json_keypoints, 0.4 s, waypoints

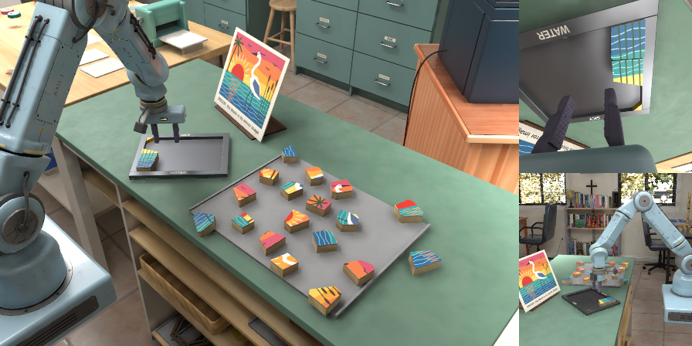R 511 162 79, 0 -1 -100, -71 71 -1, 41. Base. Camera -91 -781 754, 58 56 -59, 69 -73 -1
{"arm": {"points": [510.5, 163.2, 199.1, 532.6, 140.8, 79.3, 489.3, 184.1, 78.9]}, "base": [0.0, 0.0, 0.000]}

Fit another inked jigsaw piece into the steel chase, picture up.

{"arm": {"points": [592.8, 76.5, 205.1, 616.1, 55.4, 85.2, 570.2, 96.1, 84.9]}, "base": [0.0, 0.1, 0.000]}
